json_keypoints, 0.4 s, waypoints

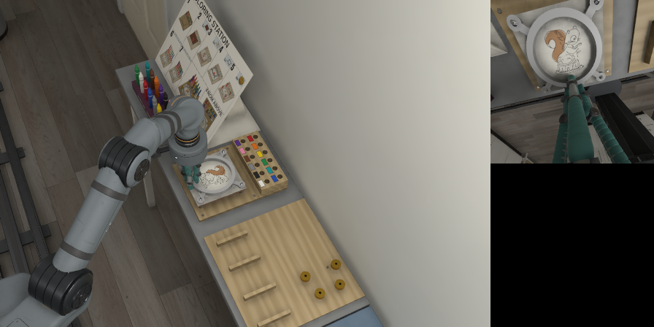R 593 348 904, 2 0 -100, 52 -86 1, 14. Base. Camera 287 -559 2295, 27 52 -81, 91 -41 4
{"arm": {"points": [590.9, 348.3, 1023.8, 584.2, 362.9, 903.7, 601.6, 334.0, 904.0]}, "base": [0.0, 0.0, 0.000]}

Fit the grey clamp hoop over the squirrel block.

{"arm": {"points": [590.9, 348.5, 1023.0, 581.1, 368.3, 902.9, 604.8, 329.0, 903.2]}}
